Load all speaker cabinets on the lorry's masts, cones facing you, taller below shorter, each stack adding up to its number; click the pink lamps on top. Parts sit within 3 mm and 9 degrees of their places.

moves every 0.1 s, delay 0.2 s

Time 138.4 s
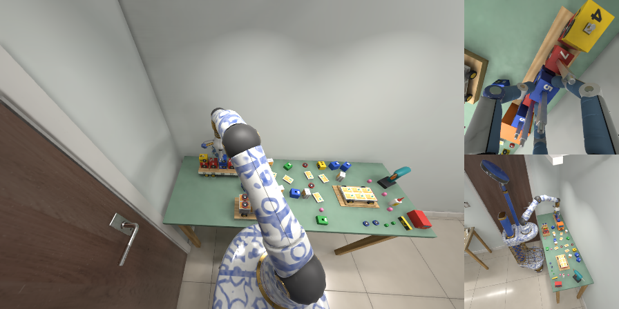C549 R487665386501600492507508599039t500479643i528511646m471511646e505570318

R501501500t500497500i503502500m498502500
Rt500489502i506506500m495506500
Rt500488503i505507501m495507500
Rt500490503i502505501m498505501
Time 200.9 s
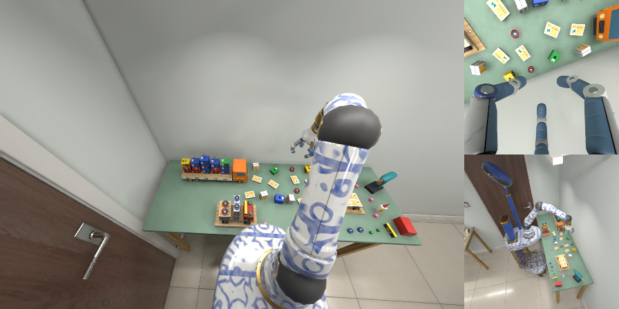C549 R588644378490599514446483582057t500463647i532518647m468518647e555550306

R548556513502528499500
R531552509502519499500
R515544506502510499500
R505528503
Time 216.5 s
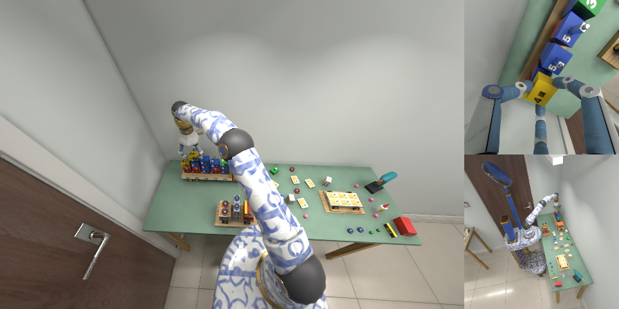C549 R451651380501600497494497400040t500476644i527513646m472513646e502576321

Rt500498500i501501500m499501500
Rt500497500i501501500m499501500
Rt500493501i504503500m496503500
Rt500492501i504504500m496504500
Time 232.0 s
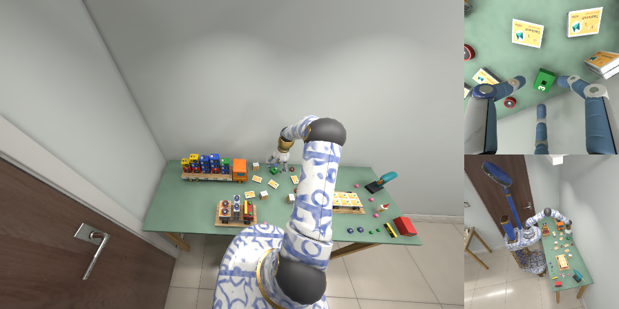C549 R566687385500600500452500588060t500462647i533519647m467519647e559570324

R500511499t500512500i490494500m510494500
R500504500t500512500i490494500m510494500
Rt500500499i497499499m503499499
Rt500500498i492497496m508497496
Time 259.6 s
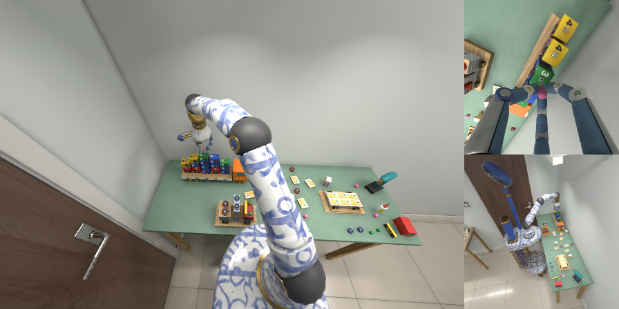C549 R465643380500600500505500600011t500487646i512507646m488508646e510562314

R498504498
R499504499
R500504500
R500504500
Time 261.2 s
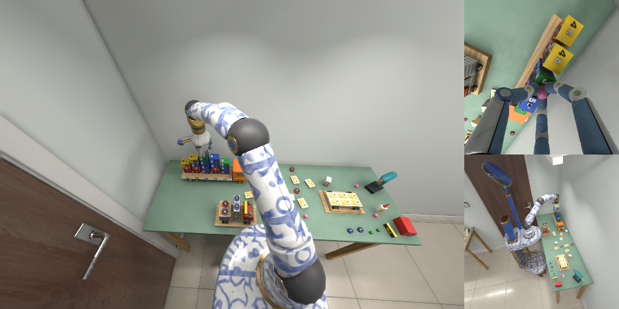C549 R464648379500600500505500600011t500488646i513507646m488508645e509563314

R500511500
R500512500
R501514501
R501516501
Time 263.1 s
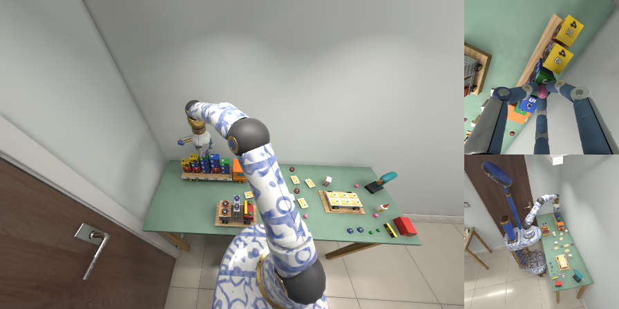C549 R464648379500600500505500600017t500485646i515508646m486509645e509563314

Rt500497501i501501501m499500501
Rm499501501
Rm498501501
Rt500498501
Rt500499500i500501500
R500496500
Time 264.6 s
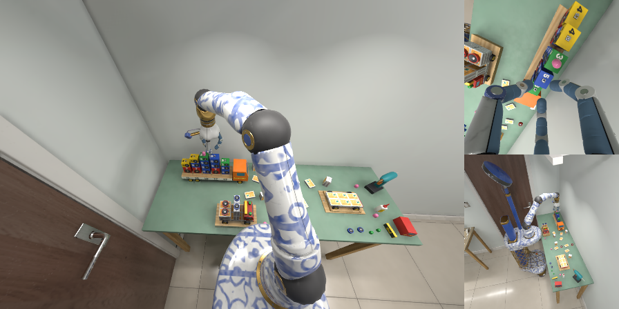C549 R478636375499600500510500600032t500476646i520512646m479512646e518552306

R566500482499506500500
R566500482499506499500
R565500482499506499500
R565499482499506499500
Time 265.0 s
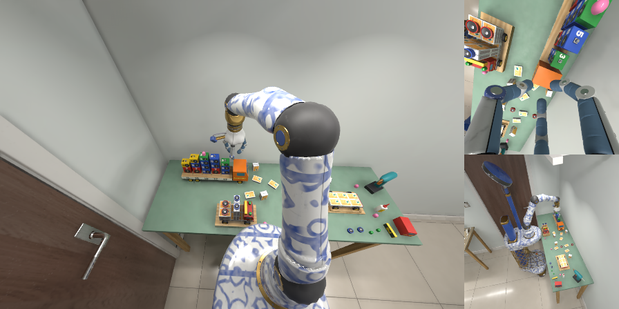C549 R505636367499600501518500598032t500476646i520512646m479512646e530542295

R565499482499506499500
R565500482500506499500
R565500482500506499500
R565500482499506499500
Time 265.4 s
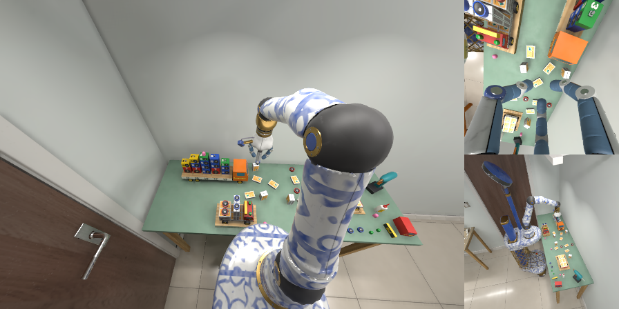C549 R533636359499600500527500596032t500476646i520512646m479512646e538538286

R565500483499506499500
R565500483499506499500
R565500482500506499500
R565500482500506499500
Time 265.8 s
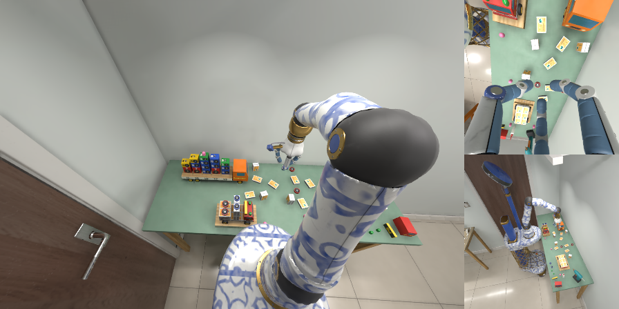C549 R561636351499600500536500593032t500476646i520512646m479512646e543536280

R564500482500506499500
R564500482499506499500
R565500482499506499500
R566500482500506499500
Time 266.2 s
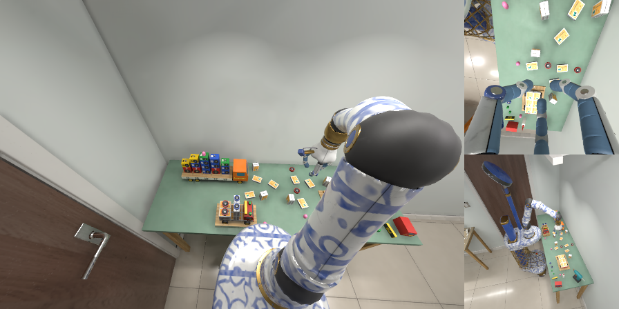C549 R588636343499600500544500590032t500476646i520512646m479512646e550537281

R565500482500506499500
R564500482500506499500
R565503482500506499500
R565507482500506499500
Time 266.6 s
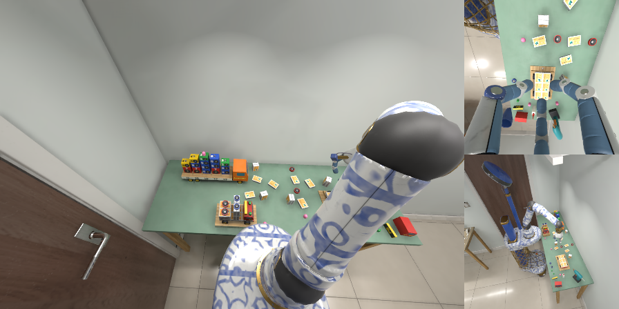C549 R615636335499600500551501586032t500476646i520512646m479512646e560541286

R565519482500506499500
R565534483500506499500
R565547483500506499500
R564554483500506499500
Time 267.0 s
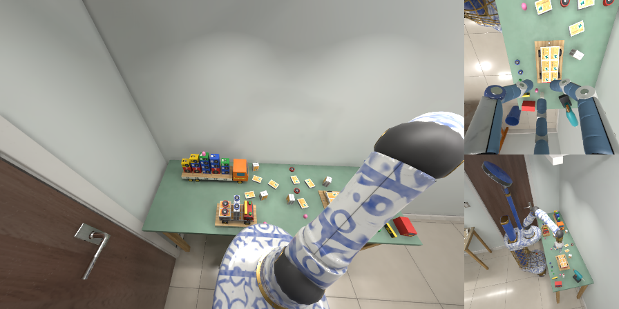C549 R643639327499600500559501581032t500476646i520512646m479512646e576550291

R559558484500505499500
R552559487501504498500
R537554491501503498500
R521548495
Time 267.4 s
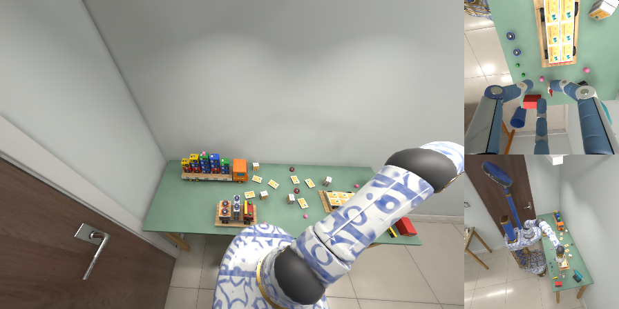C549 R670661319498600499565502576032t500475646i520512646m479512646e598571295

R508534499501501499500
R502520502
R500508502
R499502501500500499500
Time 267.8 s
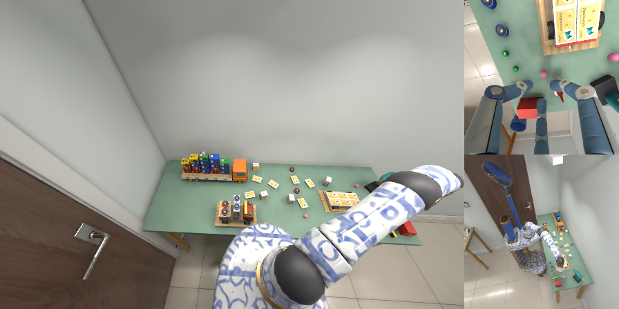C549 R680681316499600500568501574032t500475646i520512646m479512646e608588294

R499500501
hold
hold
hold
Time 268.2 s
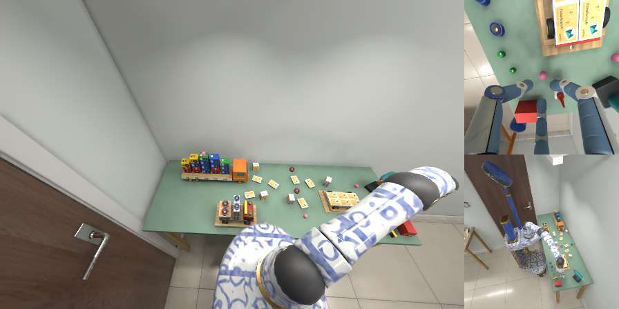C549 R680683316500600500568500573032t500475646i520512646m479512646e609589294

R500501500
R500504501
R499510502
R499517503
R499522502
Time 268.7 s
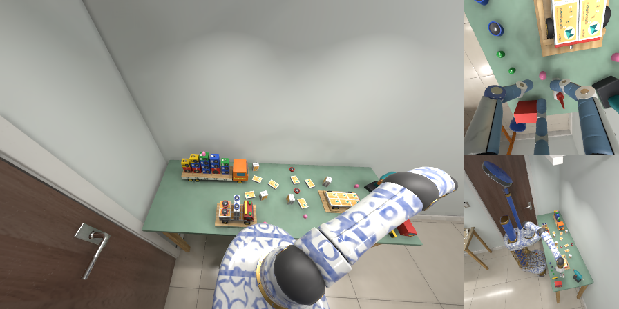C549 R681683317500600500568500574032t500475646i520512646m479512646e609590294

R499524501
R499523500
R500519500t500502500i499499500m501499500
R500513500t500505500i497497500m503498500
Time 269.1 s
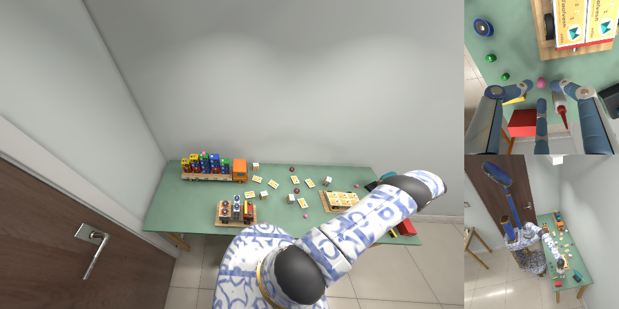C549 R680692318500600500568500574032t500475646i520512646m479512646e610595295

R500507500
Rt500505500i496498500m503498500
Rt500505500i496498500m504498500
Rt500505500i496498500
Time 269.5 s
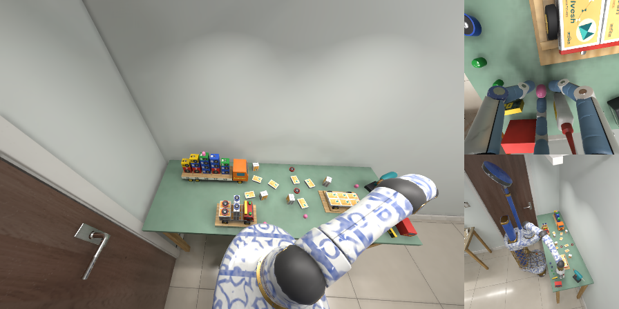C549 R680698318500600500568500574026t500480646i518510646m481511646e611598295

Rt500505500i496498500m504498500
Rt500505500i496498500m504498500
Rt500503500i496498500m501499500
Rt500503498i496497498m504497498
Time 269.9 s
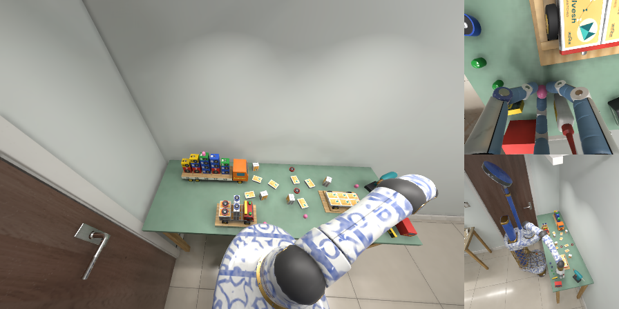C549 R680698318500600500568500574017t500485647i514508646m485509646e611598295

Rt500509495i488493493m512493493
Rt500515492i482489488m519489488
Rt500515491i481489487m520489487
Rt500515492m519489488
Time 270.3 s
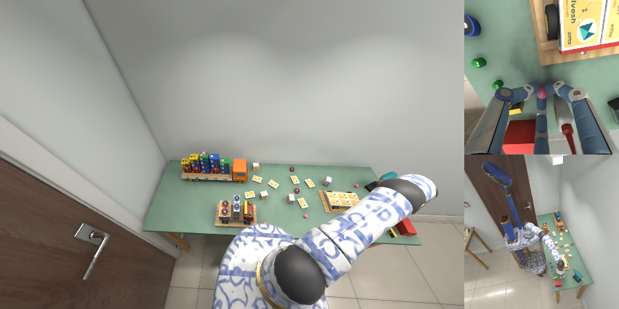C549 R680698318500600500568500574013t500487646i512507646m486508646e611598295

Rt500514492i482490488
hold
hold
R500496500
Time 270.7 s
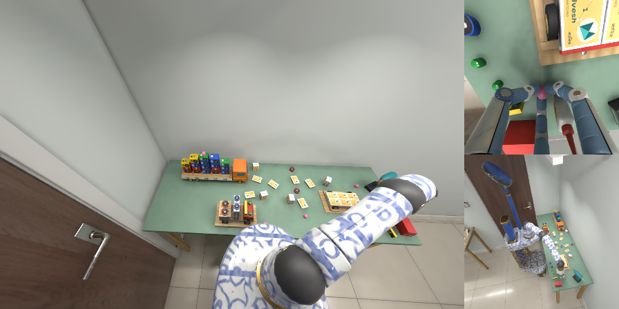C549 R680698318500600500568500573012t500488646i512507646m486508646e611599295

R500491500
R500478500
R499464501
R493452502
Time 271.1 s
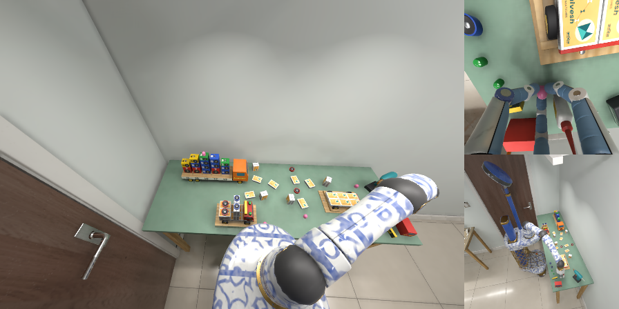C549 R680697318500600500568500573012t500488646i512507646m486508646e611597295

R484446504
R468442510
R453442515500499500500
R442446518
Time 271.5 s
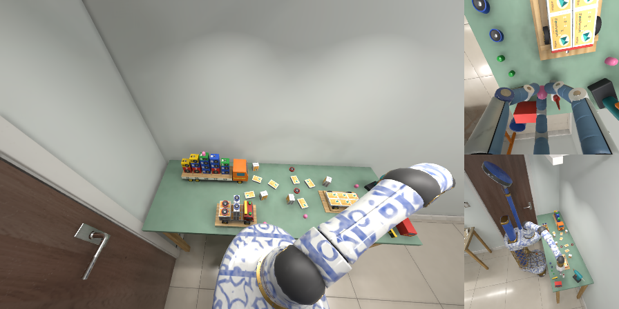C549 R677678319500600500568500573012t500488646i512507646m486508646e606583295

R437453519499498501500
R436467519
R435480520500498501500
R435491520
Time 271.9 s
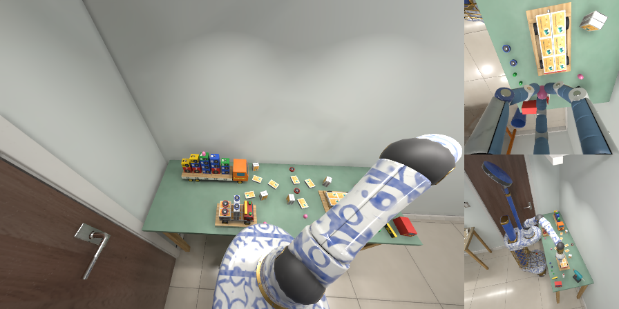C549 R655656326501600500567499575012t500488646i512507646m486508646e586559296

R436497520500498502500
R436500520
R436501520499498501500
R436500520
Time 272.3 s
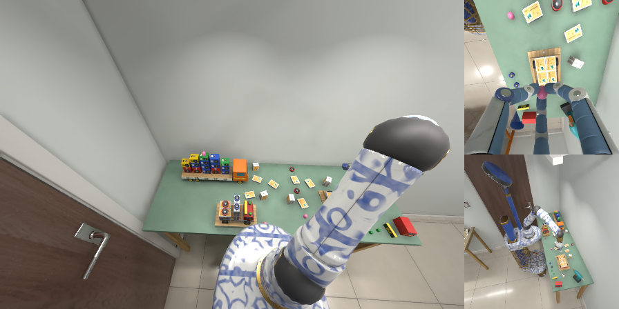C549 R628650334501600501565499576012t500488646i512507646m486508646e569547294

R436500520500498501500
R436500520
R436500520500498501500
R437500519
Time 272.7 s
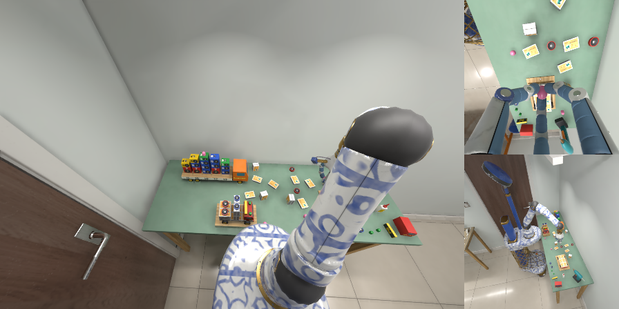C549 R601651343501600500563499578012t500488646i512507646m486508646e556542292

R437500519500498501500m520490488
R437500520
R437500520500498501500
R437500520
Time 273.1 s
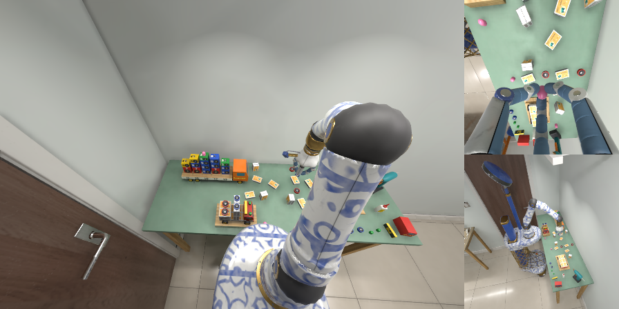C549 R574651351501600500561499579012t500488646i512507646m486508646e546540291

R436500519500498501500
R436500519
R437500519500498501500
R437500520
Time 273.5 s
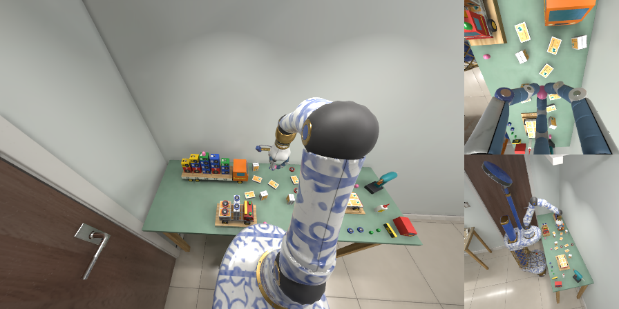C549 R547651360501600500559500581012t500488646i512507646m486508646e538541294

R437500519501498501500
R437499519
R438499519501498500500
R444500518
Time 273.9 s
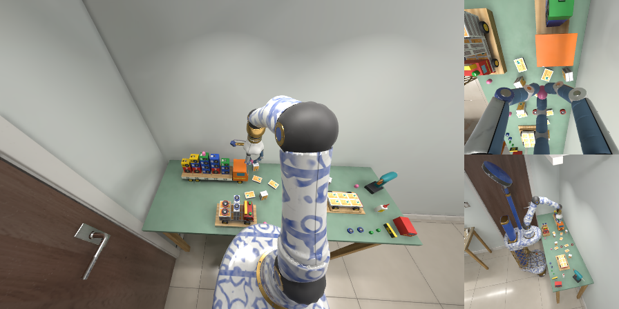C549 R520651368500600500557500582012t500488646i512507646m487508646e529545300

R453500514500499501500
R470500509
R484500505
hold
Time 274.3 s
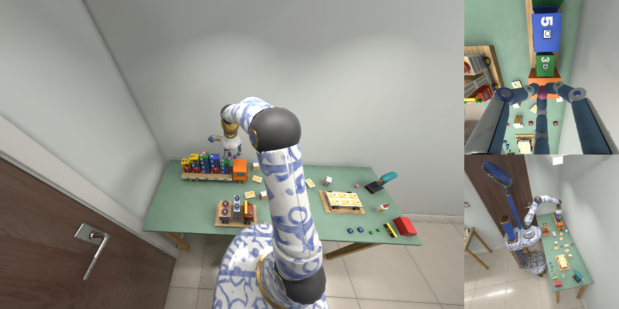C549 R497651376501600500555500583012t500488646i512507646m487508646e519552306

R499500500
hold
hold
hold
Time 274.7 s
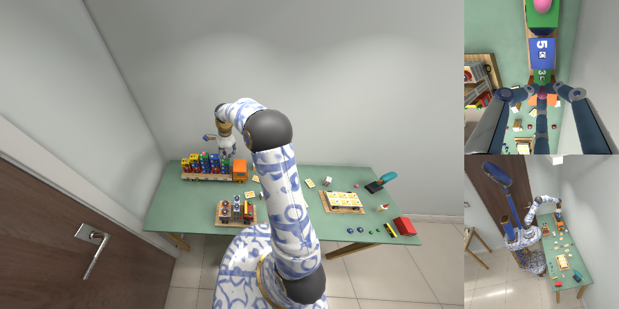C549 R492651377500600500555500583012t500488646i512507646m487508646e517553308

R500500500
R500502500
R499504500
R499504500
R498504500500499500500
R498504500
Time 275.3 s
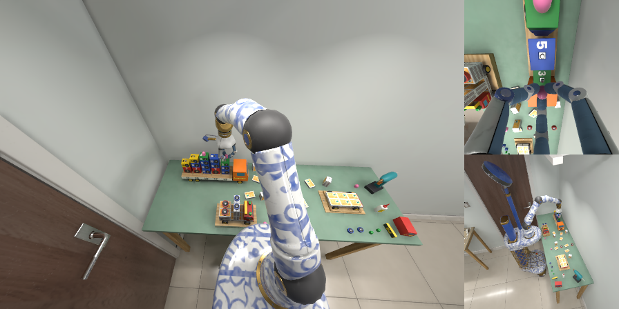C549 R492652377500600500555500583012t500488646i512507646m487508646e517554308

R498504500
R498504500
R498504500
R499504500
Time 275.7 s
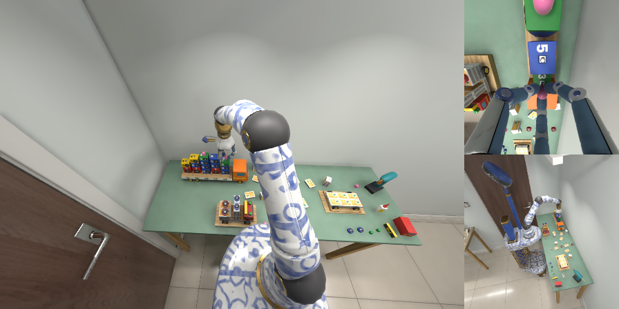C549 R491654377500600500555500584012t500488646i512507646m487508646e516554309

R500504500
R501504500
R500505500
R500505500
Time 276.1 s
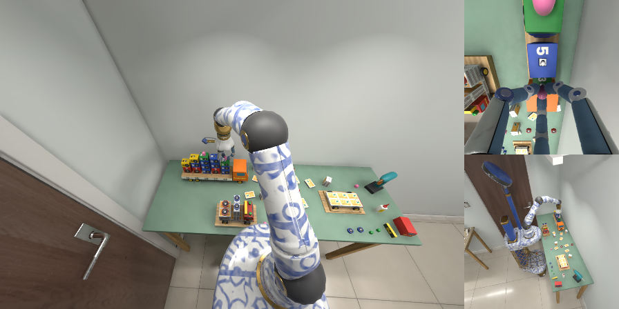C549 R491656377500600500555500584012t500488646i512507646m487508646e516555309

R500504500
R501504500
hold
hold
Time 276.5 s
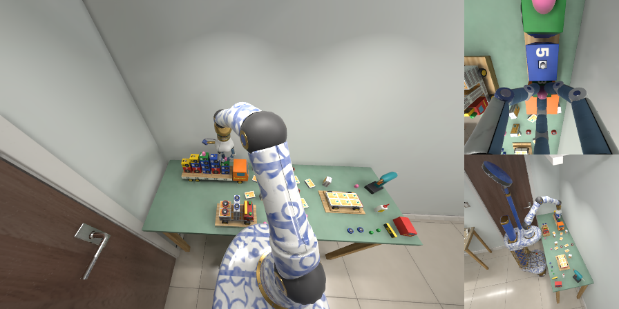C549 R491657377500600500554500584012t500488646i512507646m487508646e516556310

hold
R501501500
R501504500
R501506500
R501508500
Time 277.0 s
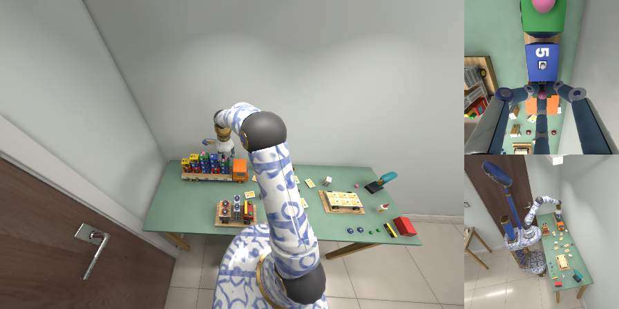C549 R491658377500600500555500584012t500488646i512507646m487508646e516556310

R501510500500500500500
R501511500
R501513500m518489489
R501515500
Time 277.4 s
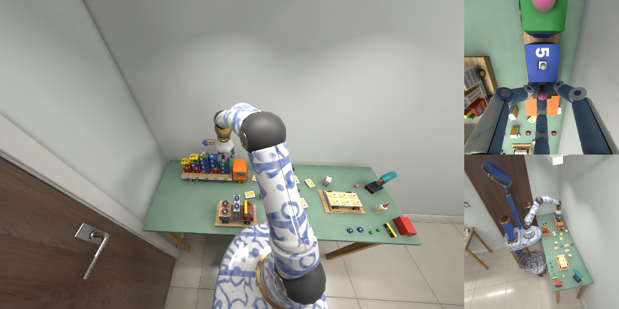C549 R491659378500600501555500584011t500488645i512506645m487508645e515556311

R501517501
R500501501
hold
hold
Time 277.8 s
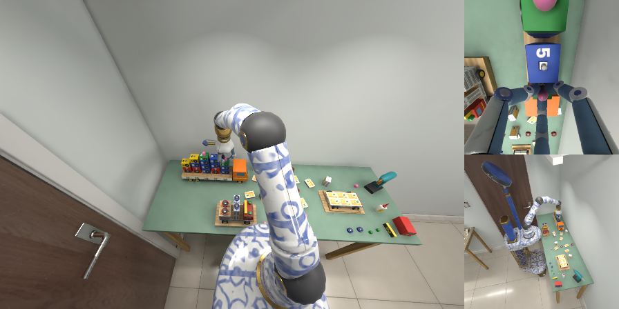C549 R490659378499600501555499584011t500489644i512507645m488508644e515557312

hold
hold
hold
R501503500
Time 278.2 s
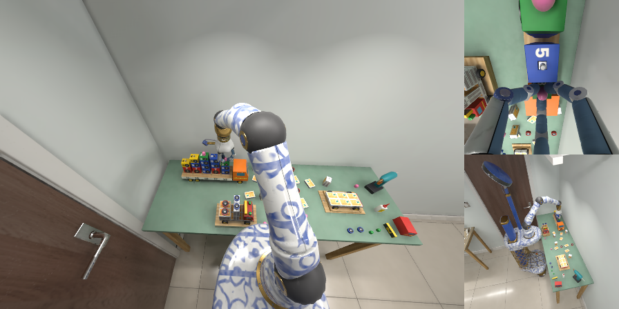C549 R491659378500600500555500584011t500488645i512506645m487507645e515556311

R501505500
R501507500
R500509500
R500512500
R501514500
